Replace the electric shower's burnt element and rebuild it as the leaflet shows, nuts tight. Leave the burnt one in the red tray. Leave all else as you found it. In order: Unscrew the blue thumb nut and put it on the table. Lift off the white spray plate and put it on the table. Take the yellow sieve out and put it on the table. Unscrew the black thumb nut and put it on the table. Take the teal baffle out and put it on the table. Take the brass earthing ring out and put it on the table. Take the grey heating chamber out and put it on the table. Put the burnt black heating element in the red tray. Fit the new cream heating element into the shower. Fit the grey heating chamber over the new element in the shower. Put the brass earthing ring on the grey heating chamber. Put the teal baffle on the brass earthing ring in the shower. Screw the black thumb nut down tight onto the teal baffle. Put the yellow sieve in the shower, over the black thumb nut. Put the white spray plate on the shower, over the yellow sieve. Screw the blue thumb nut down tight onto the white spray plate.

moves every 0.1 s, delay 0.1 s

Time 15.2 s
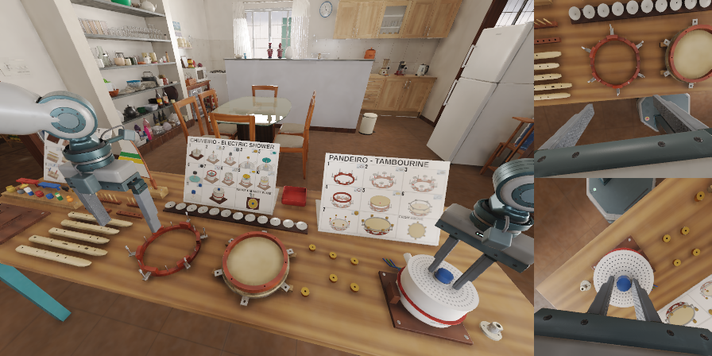C533 R607611311500600500464500593037e665548249 L417589330500600500599500485128e359498272

R500500499500568500500
R500499499500556500500
R500499499500535500500
hold
hold
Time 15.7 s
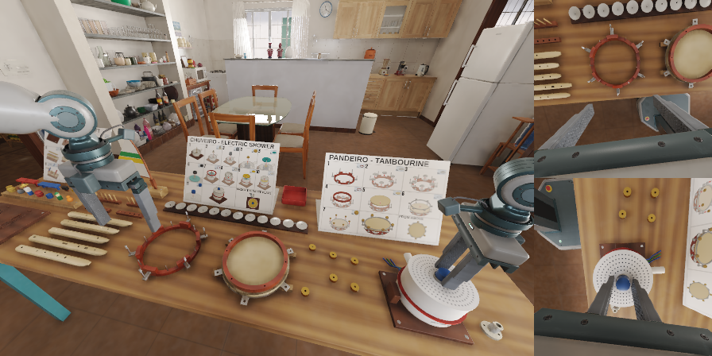C533 R607610311500600500543500590037e665547249 L417588330500600500599500485128e360498272

R500499499500501500462
hold
hold
hold
R499499499500487500500
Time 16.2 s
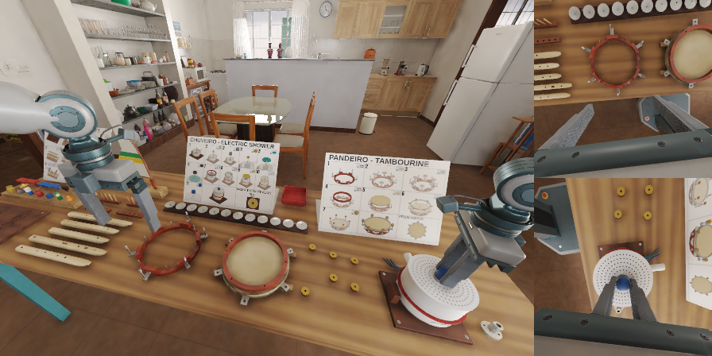C533 R607610311500600500544500590028e665547249 L417588330500600500599500485128e360498272

R499499499500465500500
R499499499500446500500
R499499499500436500500e500499501
R499499499500432500500
R499499499500431500500
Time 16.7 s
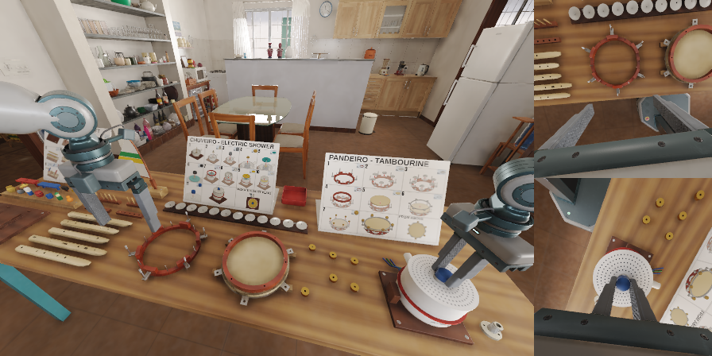C533 R607610311500600500474500596028e665547249 L417588330500600500599500485128e359498272

R499499498500431500500
R500499498500431500500
R500499498500431500500e499502502
R500499498500431499500
R500499498500431499500
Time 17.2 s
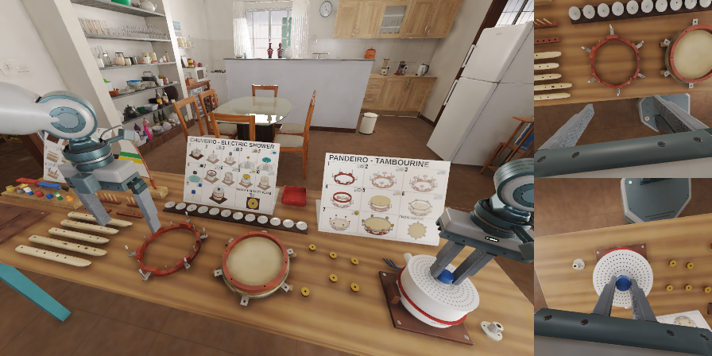C533 R607610311500600500401500517028e665548249 L417588330500600500599500485128e360498272

R500499498500431499500e499500503
R500499498500431499500
R501499498500431499500
R501499498500431499500e500500501
R501499498500431499500
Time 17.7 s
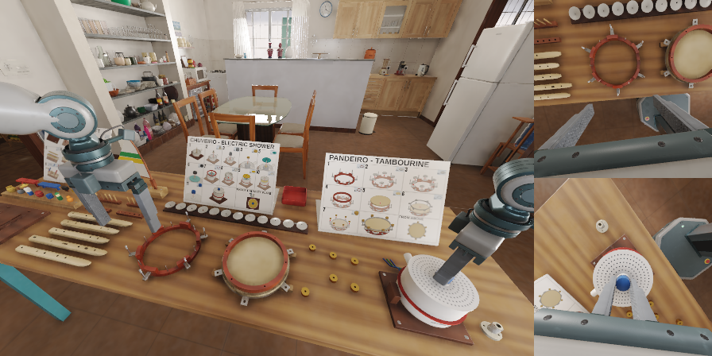C533 R606610311500600500427500431028e665549249 L417589330500600500599500485128e360498272

R501499498500431499500
R501499498500431499500
R502499498501432499500e499499501
R502499499501432499500
R502499499501431499500
